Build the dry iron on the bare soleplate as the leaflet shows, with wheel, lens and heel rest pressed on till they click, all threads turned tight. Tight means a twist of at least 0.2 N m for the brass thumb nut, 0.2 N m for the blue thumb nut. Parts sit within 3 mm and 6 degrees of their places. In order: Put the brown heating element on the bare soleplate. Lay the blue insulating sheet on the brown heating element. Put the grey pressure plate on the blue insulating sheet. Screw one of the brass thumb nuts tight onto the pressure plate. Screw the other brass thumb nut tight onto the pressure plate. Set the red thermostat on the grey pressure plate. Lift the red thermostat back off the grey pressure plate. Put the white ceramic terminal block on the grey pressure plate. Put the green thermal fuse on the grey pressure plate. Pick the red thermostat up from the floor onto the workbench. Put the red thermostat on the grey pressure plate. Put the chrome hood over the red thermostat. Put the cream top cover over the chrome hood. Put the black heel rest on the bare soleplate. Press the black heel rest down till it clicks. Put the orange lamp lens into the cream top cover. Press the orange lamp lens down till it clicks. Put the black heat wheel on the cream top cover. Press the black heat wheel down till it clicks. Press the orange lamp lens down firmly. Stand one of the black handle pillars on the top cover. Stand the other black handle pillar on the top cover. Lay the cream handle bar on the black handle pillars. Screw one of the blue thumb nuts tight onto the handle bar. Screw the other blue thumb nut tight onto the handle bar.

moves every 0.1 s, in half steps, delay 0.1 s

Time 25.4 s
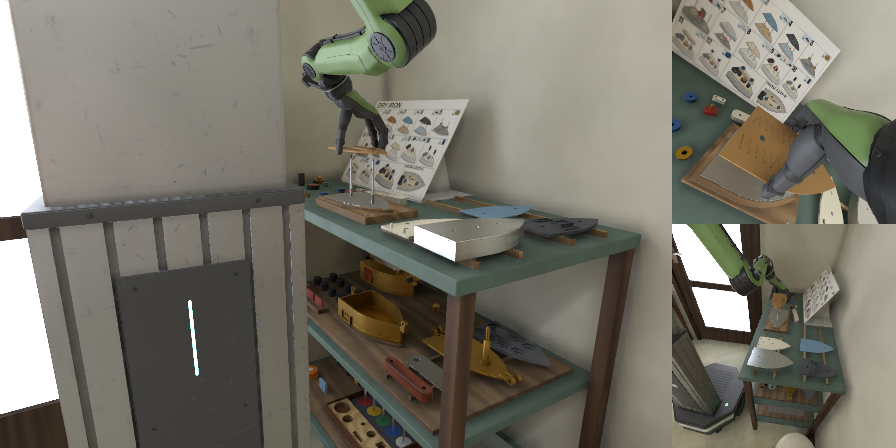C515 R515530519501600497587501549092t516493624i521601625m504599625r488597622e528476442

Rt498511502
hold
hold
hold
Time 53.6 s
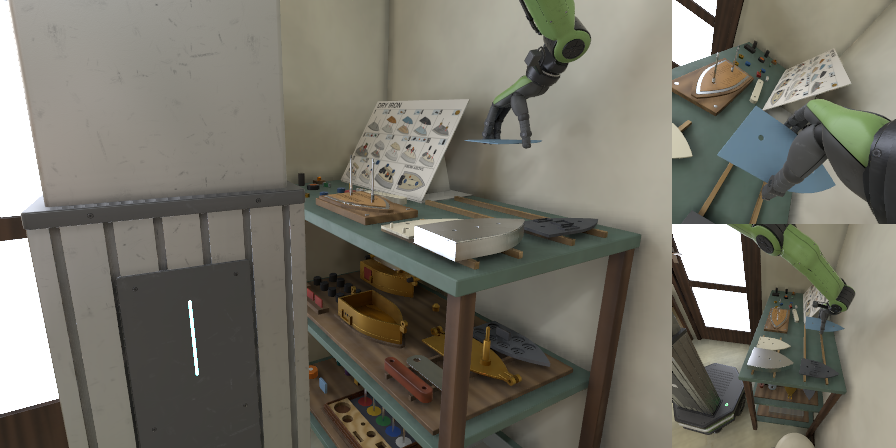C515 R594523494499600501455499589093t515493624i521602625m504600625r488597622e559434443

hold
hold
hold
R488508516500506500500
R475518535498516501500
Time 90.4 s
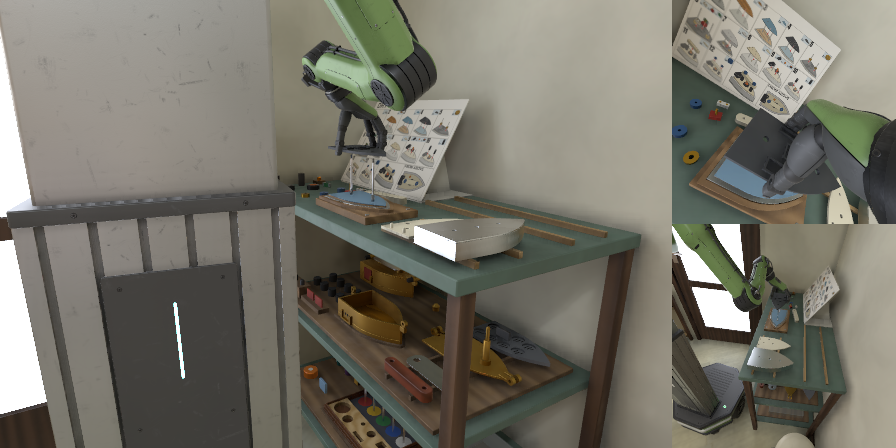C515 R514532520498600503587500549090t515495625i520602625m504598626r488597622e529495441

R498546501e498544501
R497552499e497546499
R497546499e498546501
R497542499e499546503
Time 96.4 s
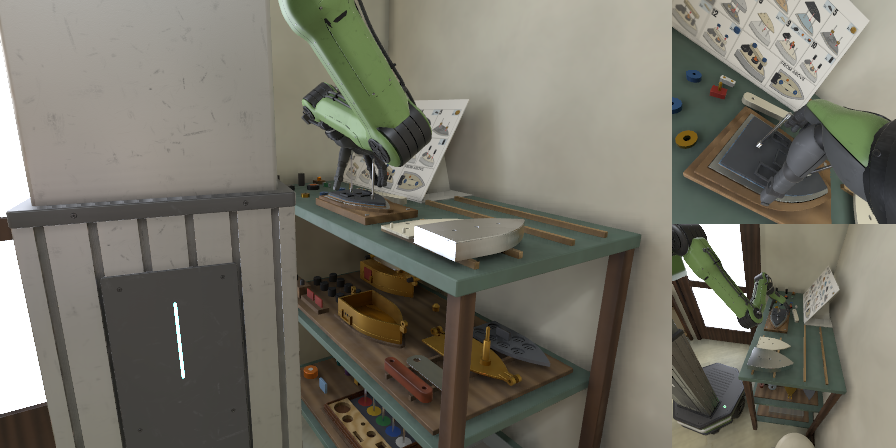C515 R515550520501600500588499548096t515488623i521605624m504606626r487607622e529516444

R499458498501500496500
R497464499499500496500
R500482500
hold
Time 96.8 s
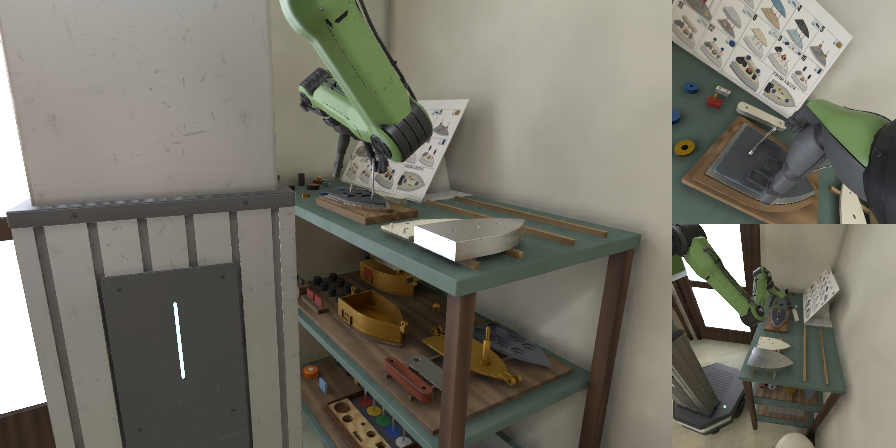C515 R514542520504600500588497548096t515488623i521605624m504606626r487607622e529515447

hold
hold
hold
Rm500494500r500499500
Ri498500500m500470495r500480501
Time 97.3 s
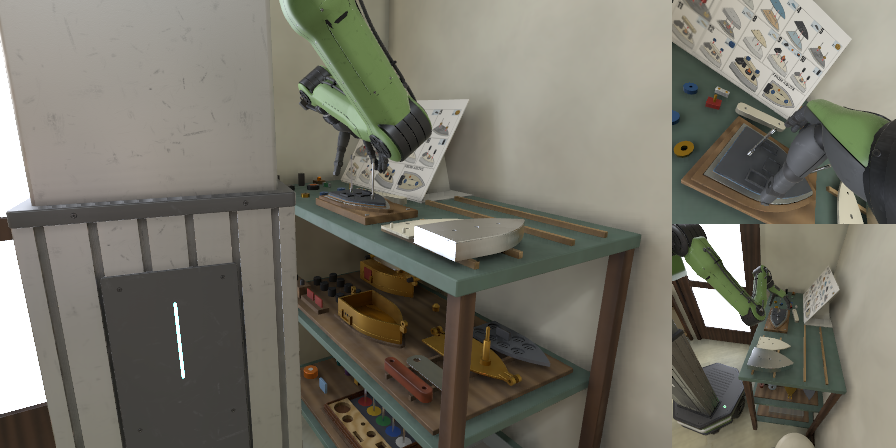C515 R515542520504600500588497548096t515488623i521605624m504606626r487607622e529515447

Ri496500500m501446474r501448487
Ri495500500m502449456r502437457
Rm502470459r503458447
Rr502486460
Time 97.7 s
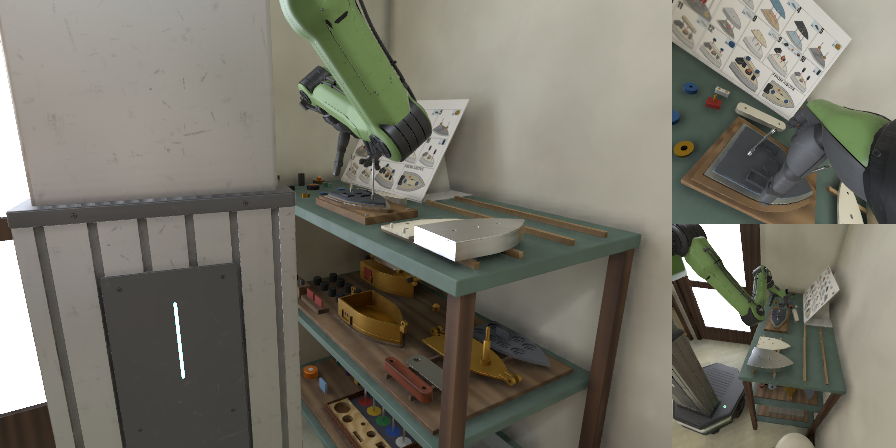C515 R515542520504600500588497548072t515488623i516604624m506546585r489541584e529515447

Rr501498486
Rm500499495r500500495
R501498502502498499500t500504501i500496501m500500496
R509500508506482494500t500511501i500488501
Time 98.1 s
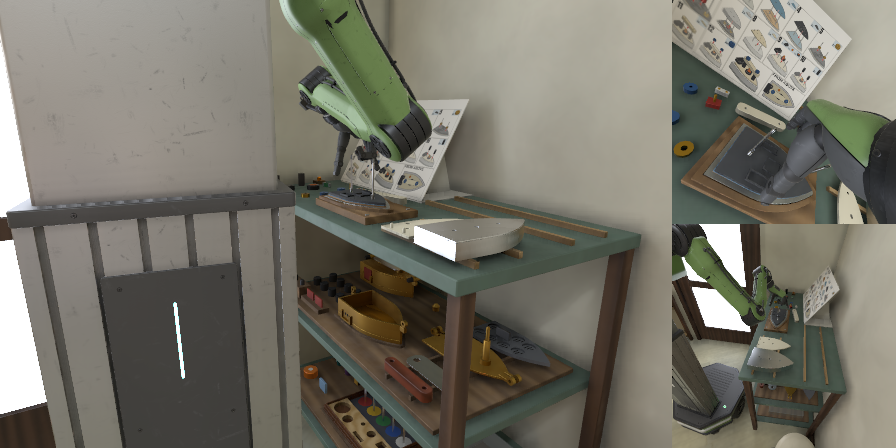C515 R515542520504600500587496548069t515489623i515602625m506543575r490540567e530515447

R521502512511464488500t500511501i500488500r500500499
R524504516514456485500t500512499
R521502519514454485500t500511494i500491489
R519502521512454486500t500512487i501488482
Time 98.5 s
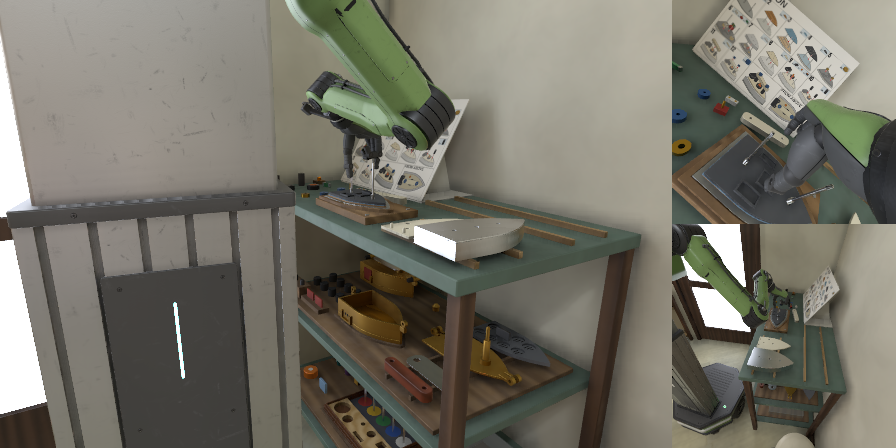C515 R520542524512599512569483571046t515504623i515587623m506544575r490540566e541507440

R517504522510454486500t501511484i501490484
R515504522509454489500t501510488i501491492
R514504525507452489500t500505493i500497498
R515504527506452492500t500503498i500495500
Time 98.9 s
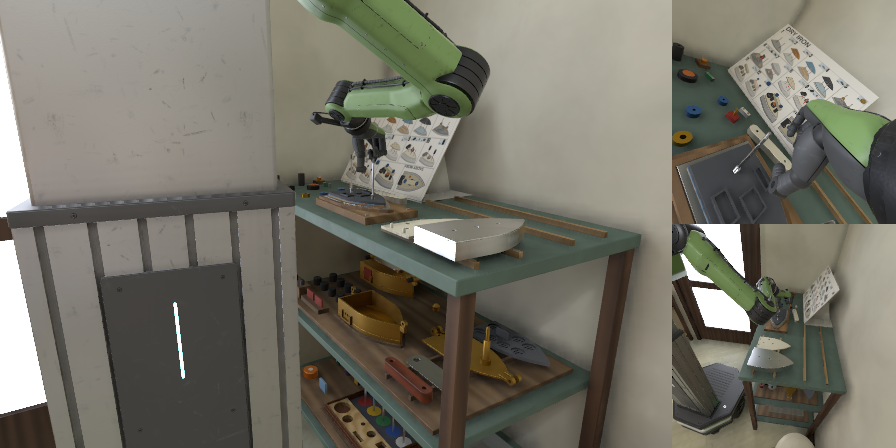C515 R523543529516596523538472588026t516518607i517574608m506544575r490540566e553492438

R513504527504452492500t500504499i500499499
R511504528500450494500t500508498i501492497m500500498r500500499
R509504529499450496500t500502500i500499500m501500500r500501500
R508502527495452497500t501506499i501493498m500500499r500500499
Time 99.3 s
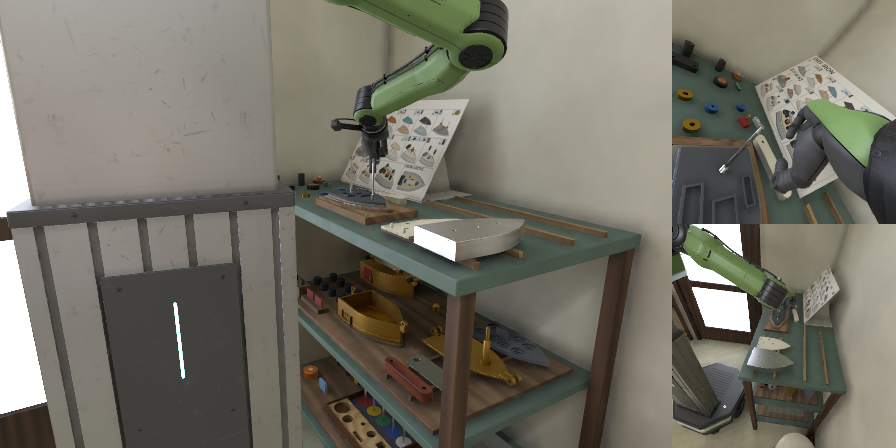C515 R526544535511595529503471596018t516523605i517569606m506544573r490540566e560473444

R510500524493452498500t502516495i503486494m500500497r500500497
R509498522492450501500t500499501i499502501m500500501r500499500
R509494516490450501500r500500501
R510488512488452502500i498511504m500500502
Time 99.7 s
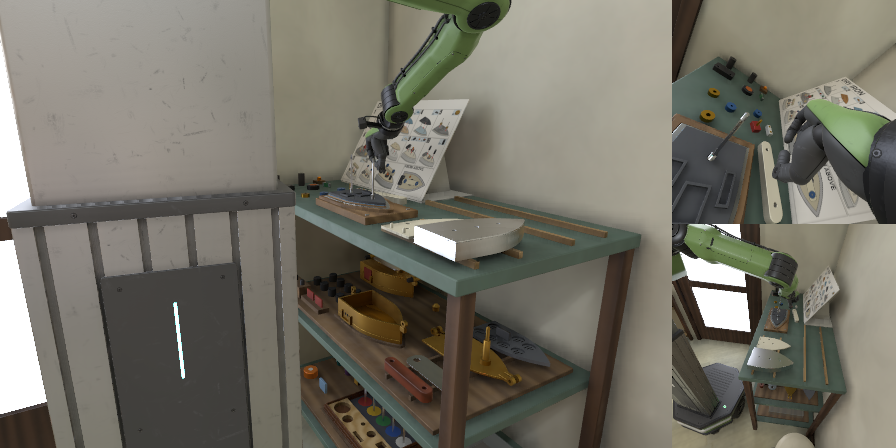C515 R528544540502597525468477592014t517526606i517567607m506543574r490540565e561458453

R511480507486452502500
R509474501484452503500t500499500
R510470497484454503500
R510464493484454503500
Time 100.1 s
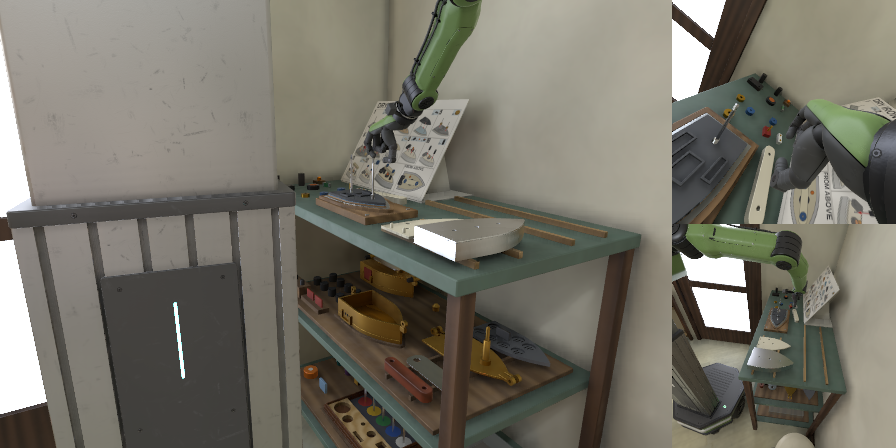C515 R530539540493599514438485577020t517522607i517572607m506544574r490540566e557447463

R511458488484452501500
R510454484484452501500
R507450481482454502500
R506448479482454502500
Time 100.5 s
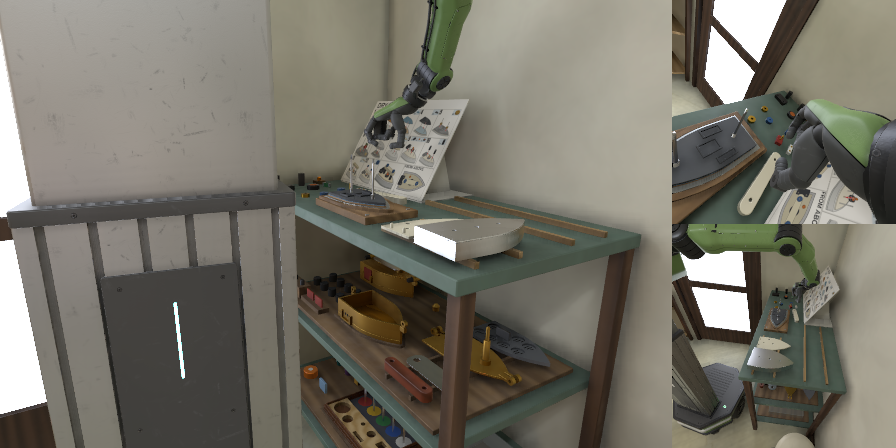C515 R533529536490599499415492553020t517522607i517572607m506544574r490540566e551439471

R505444477482454502500
R505442477482454502500
R503442476482454502500
R501444477482456502500
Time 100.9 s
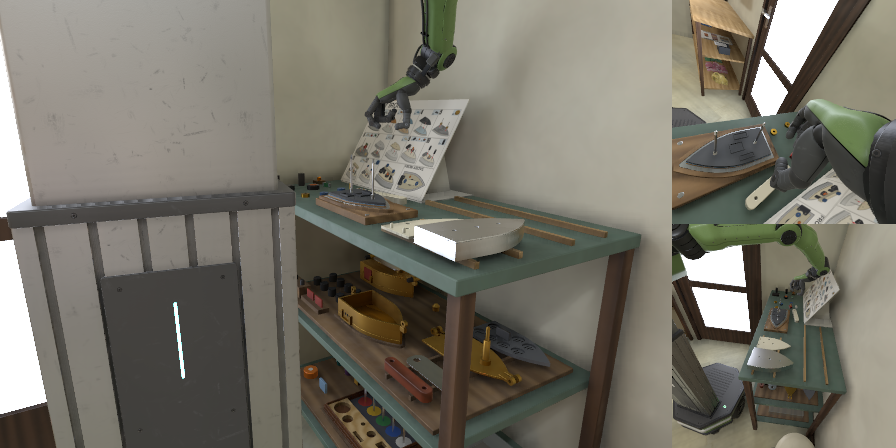C515 R534517531492598483402496522020t517522607i517572607m506544574r490540566e544434480

R502446479482460504500
R501456483486466502500
R500468487488474502500
R499482492
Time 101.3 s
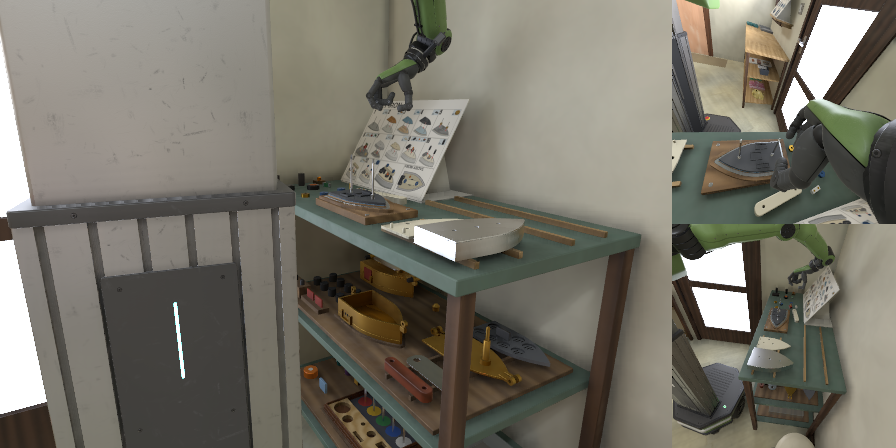C515 R535508528496596473400495499020t517522607i517572607m506544574r490540566e538433485

R499494496496496501500
hold
R499500498500500500500
R500500500 B500500501
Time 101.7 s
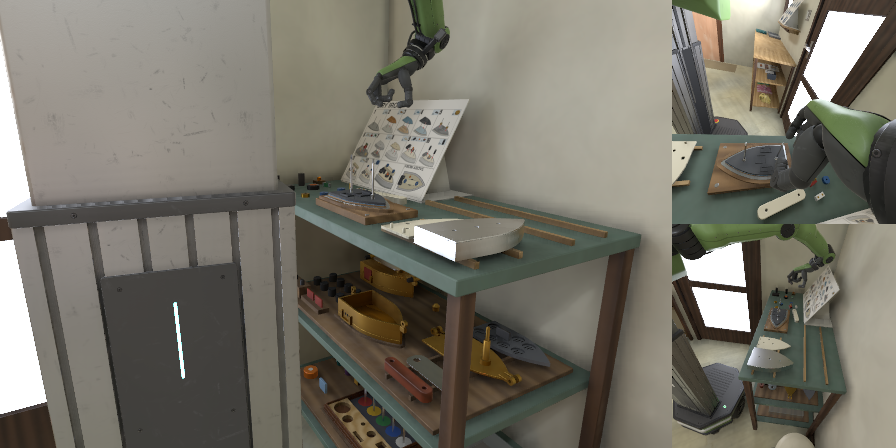C515 R535507527497595470400495495020t517522607i517572607m506544574r490540566e536433487

B500500510
B500500527
R496500501 B500500546
B500500558
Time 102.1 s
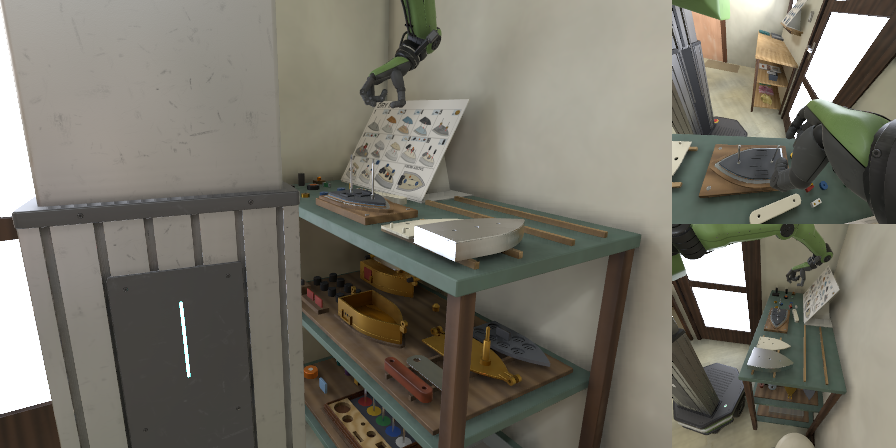C515 R528507531498595470401495490020t517522607i517572607m506544574r490540566e533433490

R492500502 B500500563
B500500560
B500500550
B500500534
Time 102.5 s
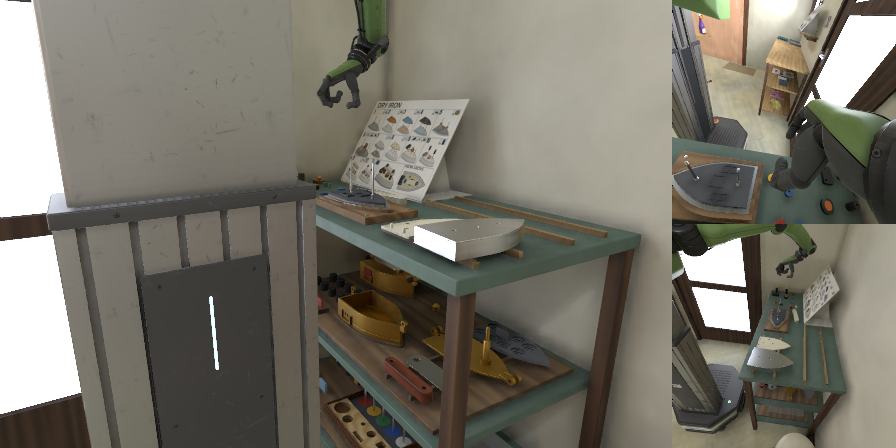C515 R501507544504595470404495473020t517522607i517572607m506544574r490540566e515433504

R504498499 B500500515
R506500498
R506500498
hold
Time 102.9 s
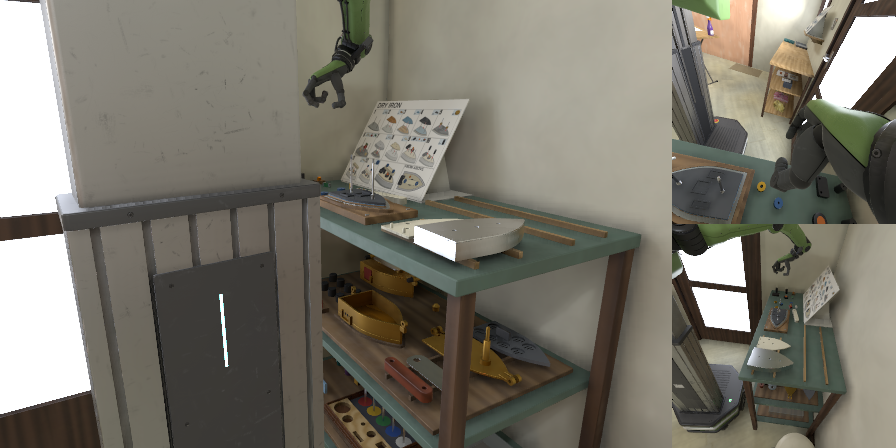C515 R495507546505595470405495469020t517522607i517572607m506544574r490540566e508433508

hold
hold
R500502500
R500508500e500508500
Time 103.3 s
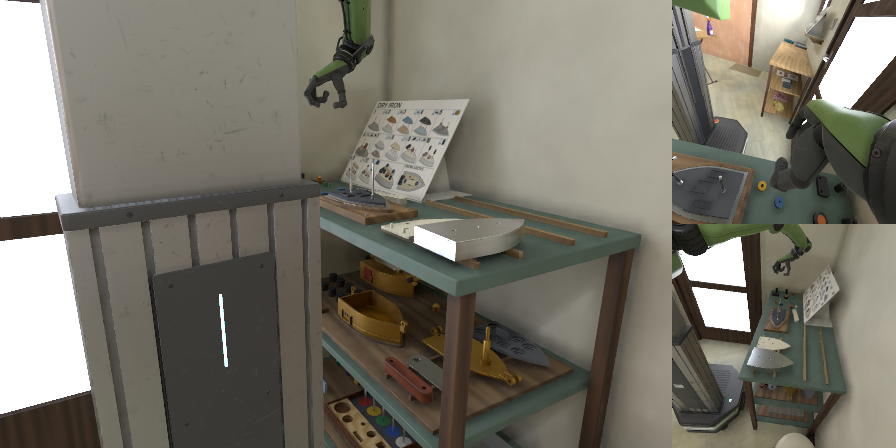C515 R495507546505595470405495469020t517522607i517572607m506544574r490540566e508433508

R500520500e500520500
R500530500e500532500
R500538500e500538500
R500548500e500542500
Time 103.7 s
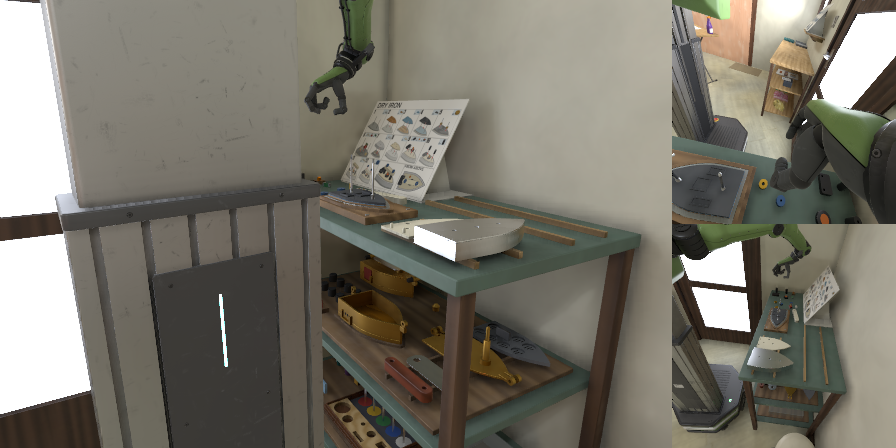C515 R496513546505595470405495469020t517522607i517572607m506544574r490540566e508439508

R500554500e500546500
R498550501e500546500
R499546503e500544500
R499544503e500544500
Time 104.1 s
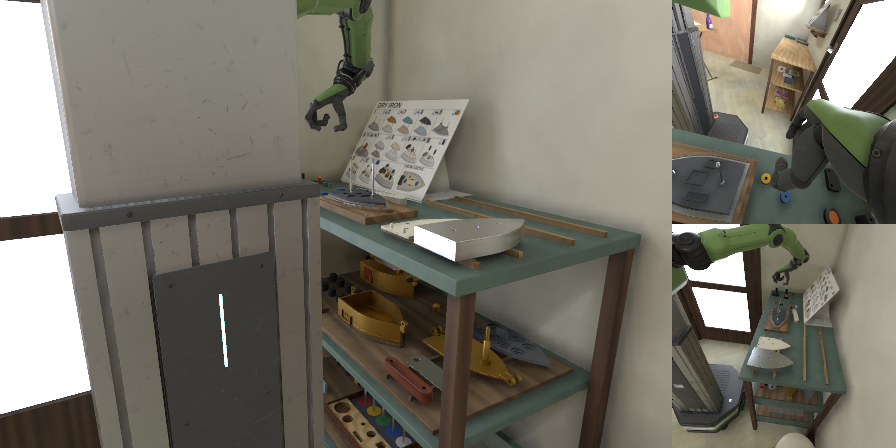C515 R495524546505595471405495469020t517522607i517572607m506544574r490540566e508449508

R500546500e500546500
R500546500e500544500
R500546500e500544500
R501544502e500544500
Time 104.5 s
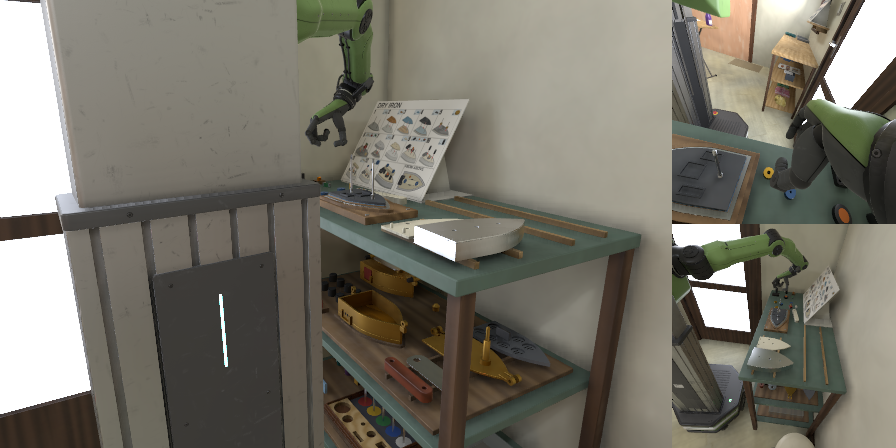C515 R496534546505595471405495469020t517522607i517572607m506544574r490540566e508459508

R499546503e500544500
R498546501e500544500
R498546501e500544500
R501546502e500544500
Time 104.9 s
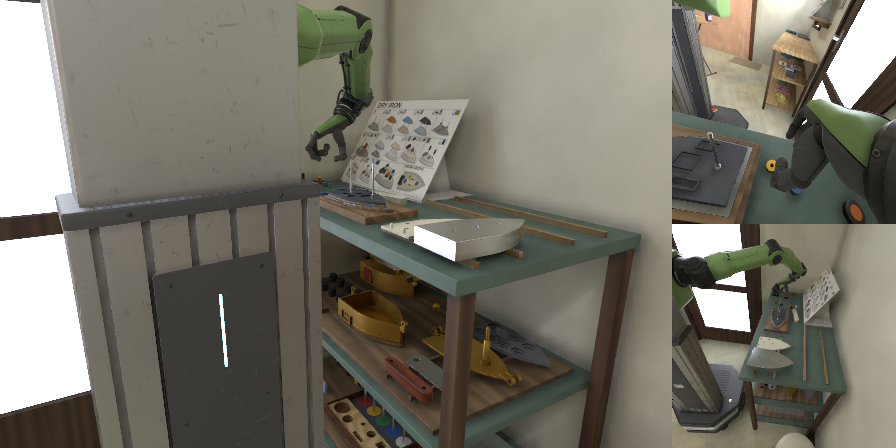C515 R495544546505595471405495469020t517522607i517572607m506544574r490540566e508469508

R501546502e500546500
R500546500e500544500
R500546500e500544500
R500542500e500544500
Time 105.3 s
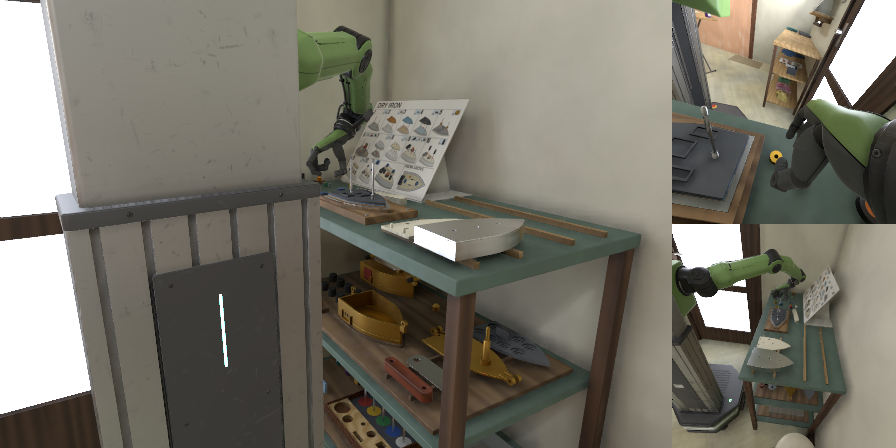C515 R496554546505595471405495469020t517522607i517572607m506544574r490540566e508479508

R501534502e500542500
R498524501e500532500
R498512501e500516500
hold
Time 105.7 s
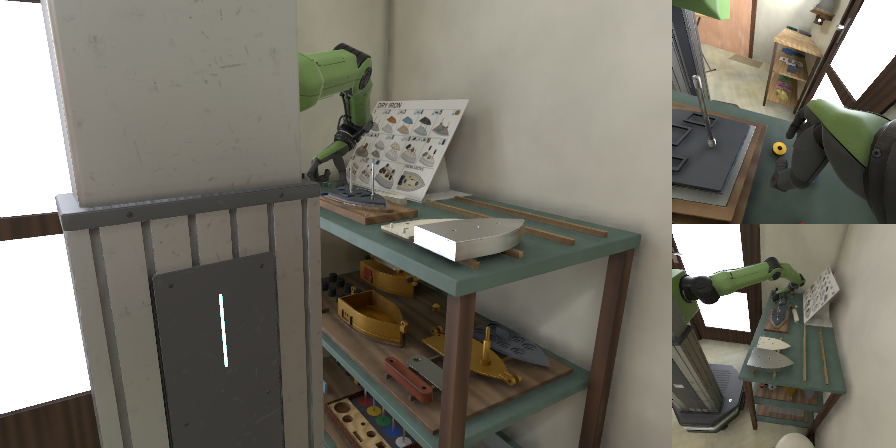C515 R495560546505595470405495469020t517522607i517572607m506544574r490540566e508485508

hold
hold
hold
R493514490498496501500
R484524482499492503500
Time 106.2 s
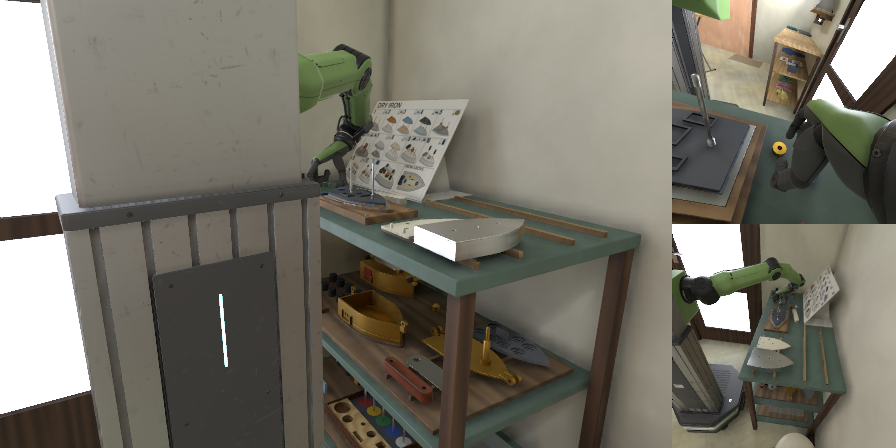C515 R495560546505595470405495468020t517522607i517572607m506544574r490540566e508486508

R483526485499492503500
R486520490500496500500
R492518494502508499500
R497518499502518499500
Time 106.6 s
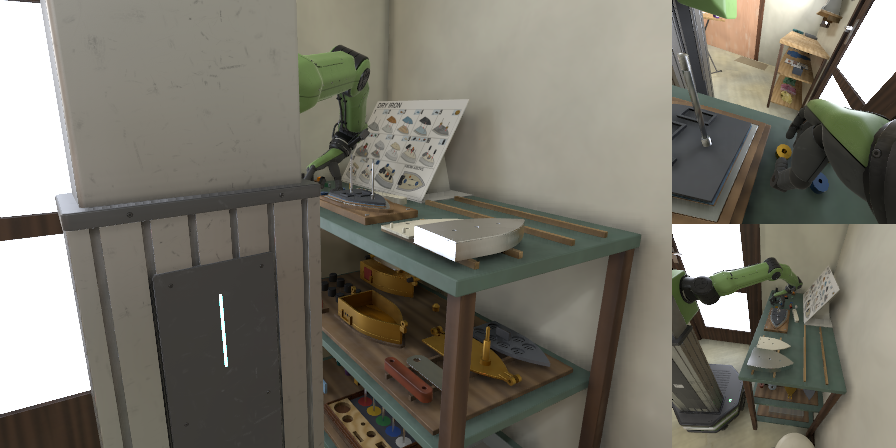C515 R492565543505595470407494465020t517522607i517572607m506544574r490540566e508486508

R499514498502520499500
R500510500500518500500
R500508500500514500500
R500506500500510500500
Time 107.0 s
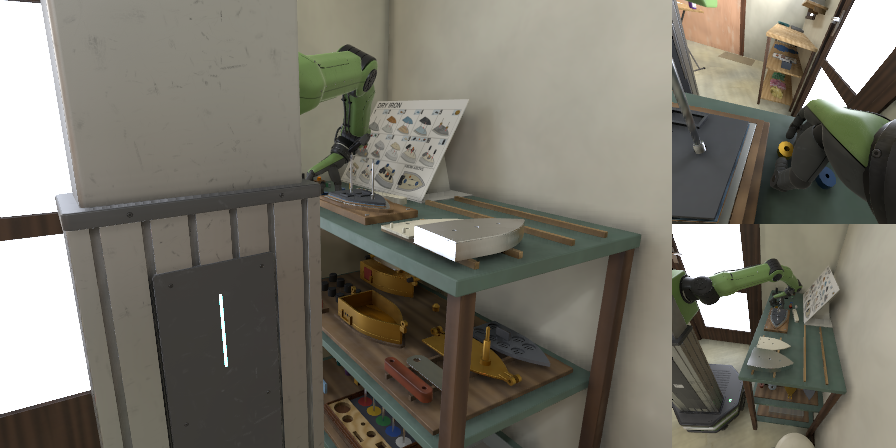C515 R492568543501595470403495478020t517522607i517572607m506544574r490540566e512486506

R500504500500506500500
hold
hold
R501504497t500504500i500496500
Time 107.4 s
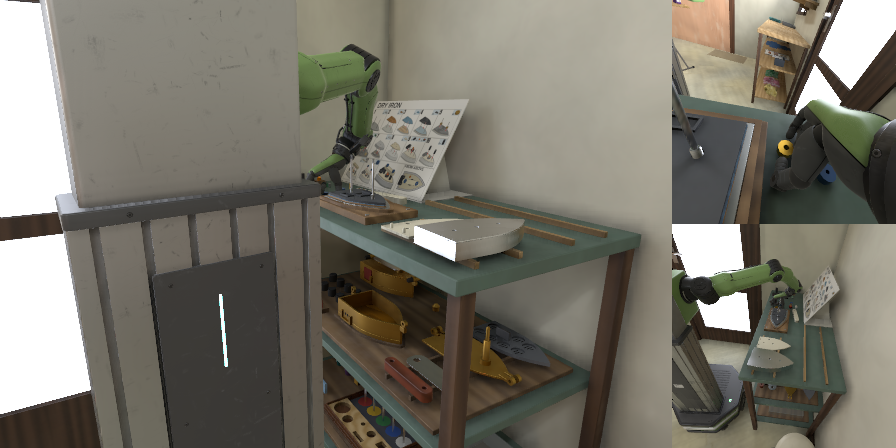C515 R492568543501595470402495482020t517523606i517572607m506544574r490540566e513486506

Ri500495500
hold
Rt500503501i500495500
Ri501495500
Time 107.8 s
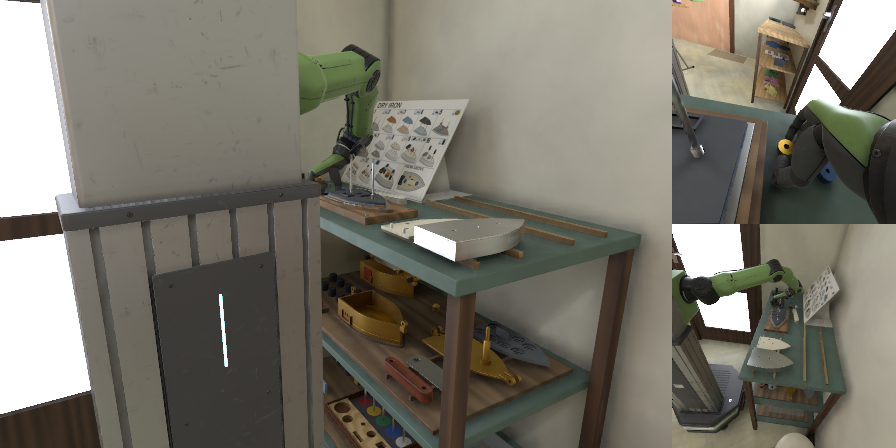C515 R492568543500596470402495482014t517526606i517567608m506544574r490540566e513487506

Rt500502501i501495500
Rt500503500i501495500
Rt500501500i500499500
Rt500502500i500498499
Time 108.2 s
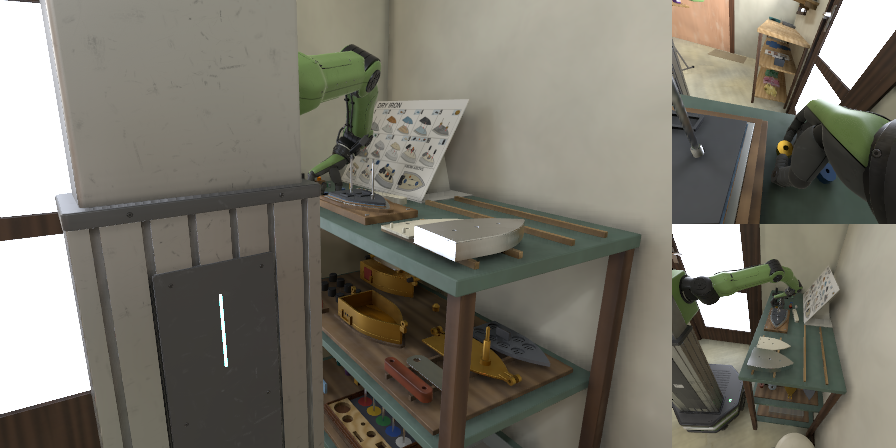C515 R492568543500596470402495482011t518527606i518562608m506543574r490540566e513487506

Rt500505498i501495497m500500497r500500497
Rt500506498i501493496
Rm500500497r500500497
Rt500507498i502490496m500500497r500500497
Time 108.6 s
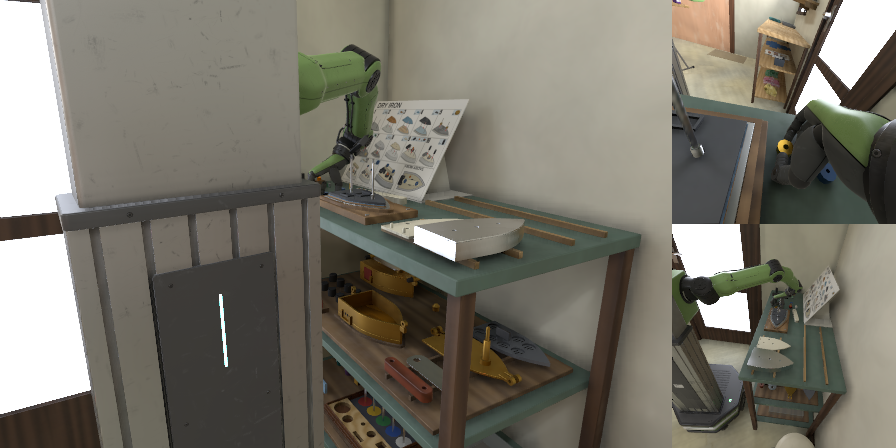C515 R492568543500596470402495482009t518529606i518563608m506544571r490540563e513487506

Ri502490496m500500497
Rm500500497r500500497
hold
Ri501491496m500500497r500501497
R499502498
